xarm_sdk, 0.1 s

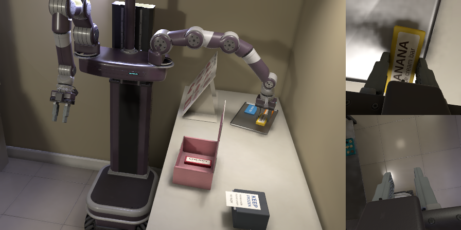R 403 -200 904, 49 -2 -87, -3 -100 0, 35. L 46 741 858, -17 7 -98, 34 94 1, 44. Base. Camera 1683 392 1667, -88 -7 -46, -11 99 8
right.set_servo_cartesian([402.7, -200.2, 904.1, 179.8, -29.6, -1.4])
right.set_gripper_position(318)
left.set_servo_cartesian([46.3, 741.3, 857.9, 179.6, -10.5, 160.5])
left.set_gripper_position(402)
base.move(0.0, 0.0, 0.0)

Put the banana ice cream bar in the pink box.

right.set_servo_cartesian([402.8, -200.0, 904.2, 179.9, -29.6, -1.5])
left.set_servo_cartesian([49.2, 739.5, 867.6, 179.9, -10.3, 160.5])
left.set_gripper_position(355)
base.move(-0.1, 0.1, 0.0)
